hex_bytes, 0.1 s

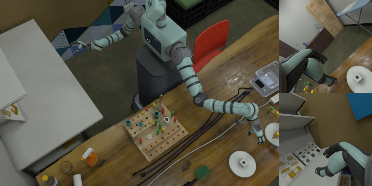R -556 1542 1282, -80 23 -55, -59 -15 80, 42, tips 13 12 104, 18 67 105, 3 67 105. L 627 1464 528, 8 99 -13, -57 16 81, 56, tips 13 -5 105, 18 -74 106, 3 -73 105. Base. Camera 1809, -2 87 50, 100 3 0

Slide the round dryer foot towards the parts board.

80A7F67EE8008008007958008008008008008008008008007F07F580C8008008004D18008008008008008008008008007F87FF801
